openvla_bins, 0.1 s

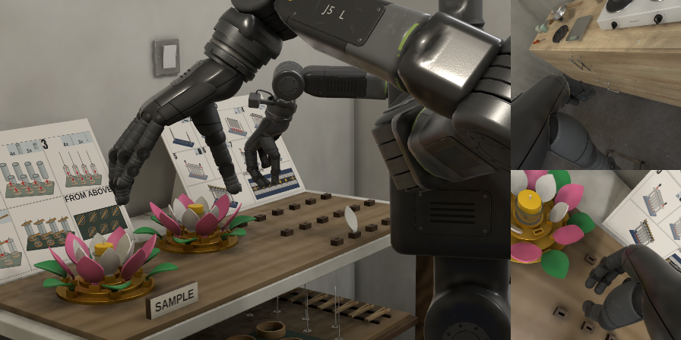R 29 21 1844, 23 97 3, -73 16 66, 15, tips 15 32 124, 24 62 125, 6 62 125, -10 40 66, -21 39 60. L -82 18 902, 2 98 19, 98 -6 17, 96, tips 15 12 123, 21 -106 124, 4 -106 125, -13 -107 122, -28 -104 102. Base. Camera 504, -3 -98 -19

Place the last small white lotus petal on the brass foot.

146 128 125 127 128 128 38 128 128 128 128 128 128 128 128 128 128 128 128 128 128 128 128 128 128 128 128 128 255 128 128 128 128 128 128 128 128 128 128 128 128 128 128 128 128 128 128
